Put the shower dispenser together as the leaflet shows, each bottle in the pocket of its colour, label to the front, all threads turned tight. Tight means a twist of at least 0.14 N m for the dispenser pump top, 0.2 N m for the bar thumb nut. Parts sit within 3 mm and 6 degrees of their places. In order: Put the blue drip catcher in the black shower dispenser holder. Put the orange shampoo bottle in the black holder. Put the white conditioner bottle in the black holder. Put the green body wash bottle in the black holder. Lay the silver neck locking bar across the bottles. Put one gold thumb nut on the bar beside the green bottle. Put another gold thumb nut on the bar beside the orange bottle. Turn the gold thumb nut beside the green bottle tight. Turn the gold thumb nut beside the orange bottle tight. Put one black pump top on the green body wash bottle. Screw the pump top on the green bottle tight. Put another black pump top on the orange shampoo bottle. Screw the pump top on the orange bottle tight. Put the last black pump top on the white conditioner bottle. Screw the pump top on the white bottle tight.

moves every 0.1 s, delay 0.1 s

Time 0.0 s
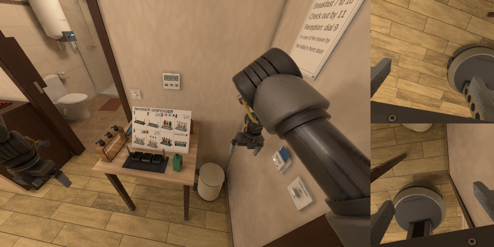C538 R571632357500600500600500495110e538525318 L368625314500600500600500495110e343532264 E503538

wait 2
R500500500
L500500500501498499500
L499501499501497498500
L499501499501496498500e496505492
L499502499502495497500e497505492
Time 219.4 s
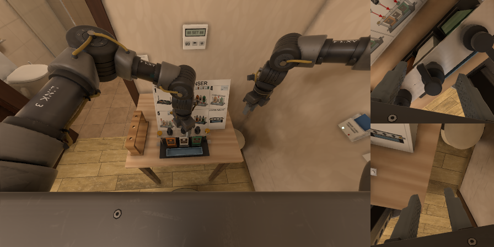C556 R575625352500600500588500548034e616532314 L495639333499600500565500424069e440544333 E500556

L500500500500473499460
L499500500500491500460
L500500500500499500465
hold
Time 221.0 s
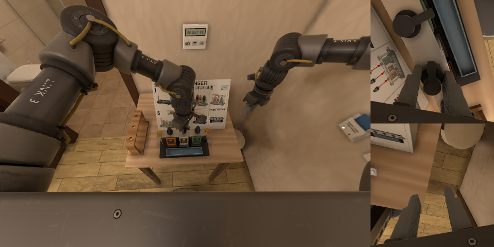C556 R575625352500600500588500548034e616532314 L495639333500600500436500423029e444536332 E500556

L500500500500562500500e510486496
L500500500500562500500
L500500500500562500500
L500500500501562500500e504494498
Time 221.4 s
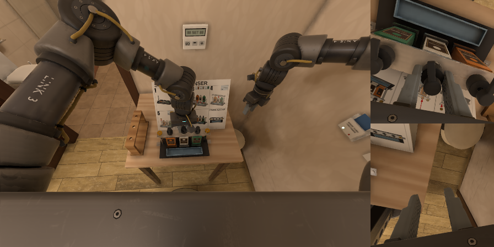C556 R575625352500600500588500548034e616532314 L495640333500600500400500496029e447531331 E500556

L499500500501562500500
L499500500500562500500e502497499
L499500501500562500500e502498499
L500500501500562500500e500501500
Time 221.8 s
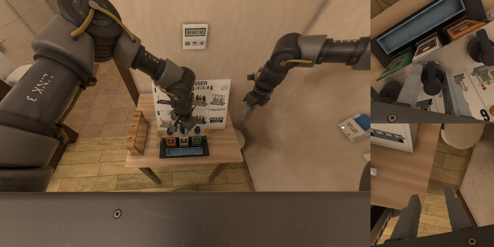C556 R575625352500600500588500548034e616532314 L495640333500600500438500578029e448529330 E500556

L500500500501562500500e500501500
L500500500501562500500e500501500
L500500500501562500500e501501500
L500500501500562500500e501501500
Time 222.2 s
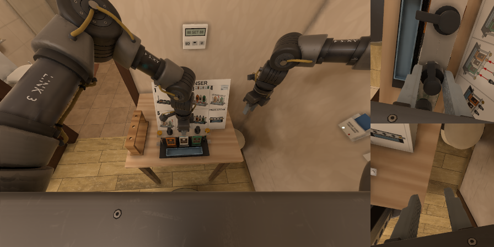C556 R575625352500600500588500548034e616532314 L495639333500600500506500600029e448528330 E500556

L500500501500562500500e498501501
L500500500501562500500e500500500
L500500500501562500500e500500500
L500500500500562500500
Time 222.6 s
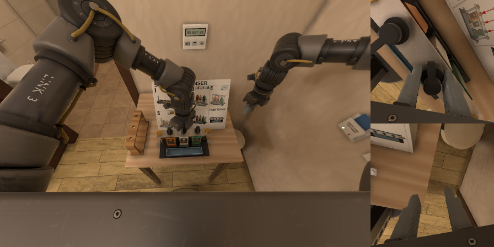C556 R575625352500600500588500548034e616532314 L495640333500600500584500554029e448529330 E500556

L500500501500562500500
L500500500500549500500
L500500500501528500500
hold
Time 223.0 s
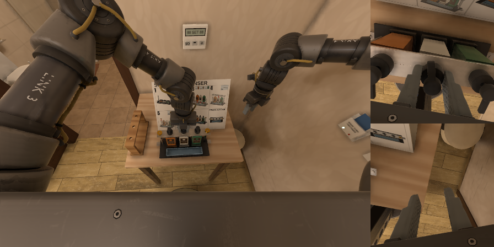C556 R575625352500600500588500548034e616532314 L495640333500600500600500493029e451526329 E500556

hold
hold
L500500500500499500540
hold
L500500500500500500500
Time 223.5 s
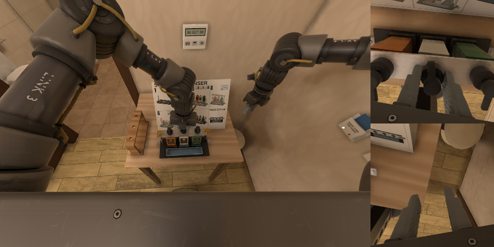C556 R575625352500600500588500548034e616532314 L495640333500600500600500492034e451526329 E500556

hold
hold
hold
L499500500500488500500
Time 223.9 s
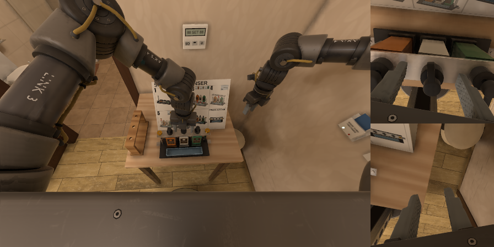C556 R575625352500600500588500548034e616532314 L495640333500600500600500492069e451526329 E500556

L500500500500467500500
L500500500500449500500
L500500500500441500500
L499500499500440500500
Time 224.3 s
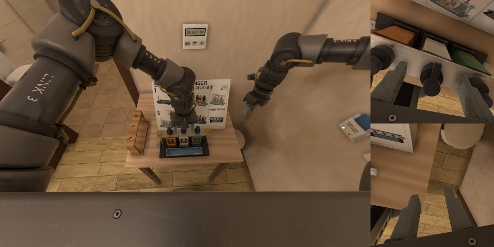C556 R575625352500600500588500548034e616532314 L495640333500600500593500538069e447530330 E500556

L499500500500440500500
L500500499500440500500e493511503
L500500500500440500500
L500500500501441500500
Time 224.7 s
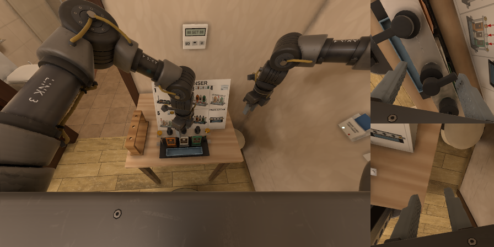C556 R575625352500600500588500548034e616532314 L495640333500600500546500589069e445534332 E500556

L500500500501440500500
L500500499500440500500
L500500500500440500500
L500500500500441500500e495511502
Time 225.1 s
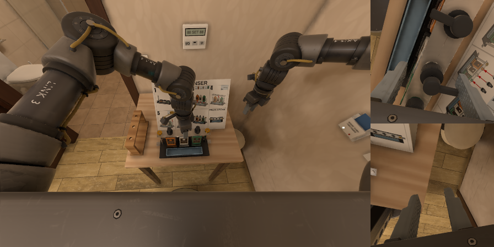C556 R575625352500600500588500548034e616532314 L495640333500600500458500591069e441540333 E500556

L500500500500441500500
L500500500500440500500
L500500500500440500500e497509501
L499500500500440500500e500499500
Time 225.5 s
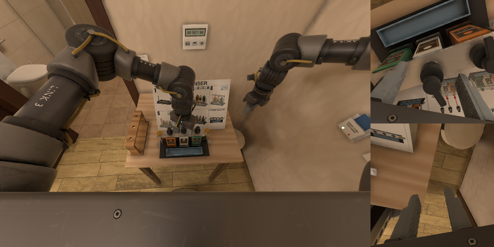C556 R575625352500600500588500548034e616532314 L495640333500600500409500542069e440544333 E500556

L499499500500440500500
L500500499500440500471e500501500
L500500499500441500500e500501500
L500500500500453500460
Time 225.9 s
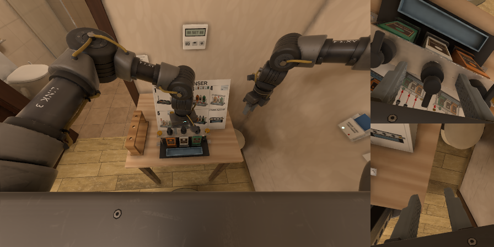C556 R575625352500600500588500548034e616532314 L495640333500600500411500454068e440545333 E500556

L500499500500474500460
L500500500500491500460
L500500500500499500467
hold
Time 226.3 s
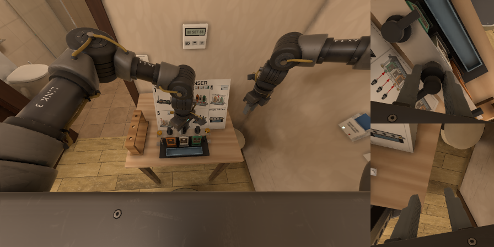C556 R575625352500600500588500548034e616532314 L495639333500600500431500428029e440545333 E500556

hold
L500500500500512500500
L500500500500534500500e504490499
L500500499500551500500
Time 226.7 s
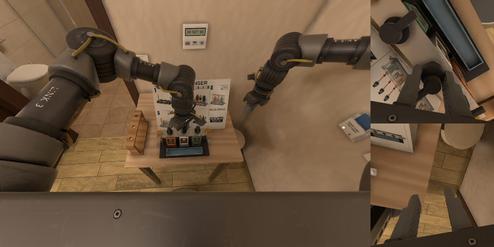C556 R575625352500600500588500548034e616532314 L495639333500600500419500442029e440544333 E500556

L500501499500558500500
L500501500500560500500
L500500500500561501500e507487498
L499500500500560501500
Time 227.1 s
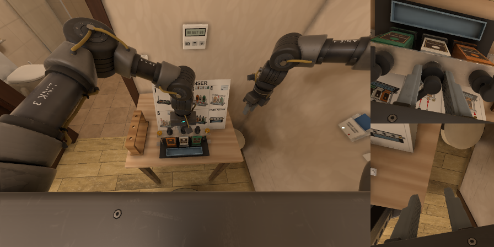C556 R575625352500600500588500548034e616532314 L495640333500600500401500517029e442540333 E500556

L499500500500560501500e508484497
L499501500500560500500
L499501500500560500500
L499500500501560500500
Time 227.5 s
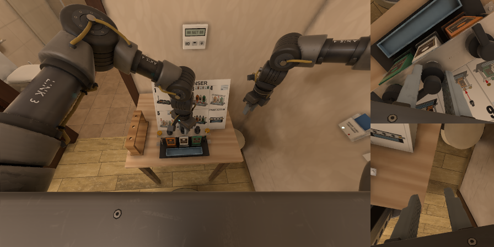C556 R575625352500600500588500548034e616532314 L495640333501600500444501583029e444534332 E500556

L499501500501560500500e512485495
L499501500501560500500
L500501500501560501500e510489496
L500501501501559501500e504498499
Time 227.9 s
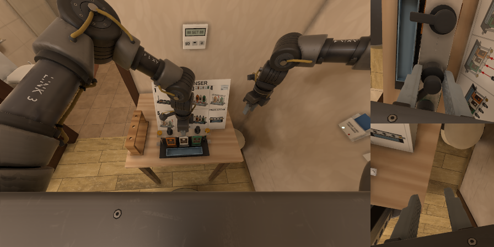C556 R575625352500600500588500548034e616532314 L495640333500600500522500598029e448529330 E500556

L500501501500559500500e501501500
L499501501500560500500e498502501
L499501501500560500500
L500501501500560500500
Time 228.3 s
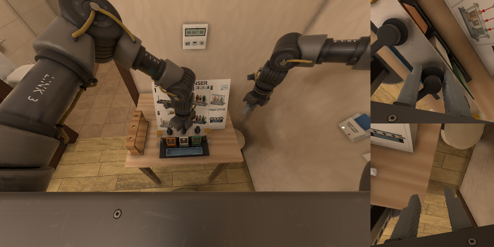C556 R575625352500600500588500548034e616532314 L495640333500600500585500552029e449529330 E500556

L500501501500560500500
L500501501500548500500
L500500501500527500500
hold
